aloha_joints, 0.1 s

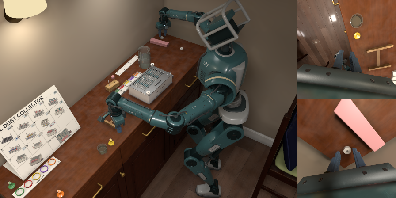R joints 83 70 -91 46 -90 76 31, 458 -672 38, 8 -10 -99, 80 59 0, 37. L joints 92 54 -81 69 87 -101 50, 538 413 153, 0 0 -100, 58 -81 0, 20. Torso joints 375. Base. Camera 169 1394 1359, 15 -70 -70, -99 -17 -4
[1.614, 0.945, -1.415, 1.207, 1.522, -1.757, 0.881, 0.18, 1.447, 1.214, -1.582, 0.804, -1.579, 1.334, 0.534, 0.33, 0.375, 0.000, 0.000, 0.000]

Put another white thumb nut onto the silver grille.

[1.614, 0.945, -1.415, 1.207, 1.523, -1.757, 0.881, 0.18, 1.445, 1.199, -1.581, 0.784, -1.577, 1.339, 0.541, 0.33, 0.375, 0.000, 0.000, 0.000]
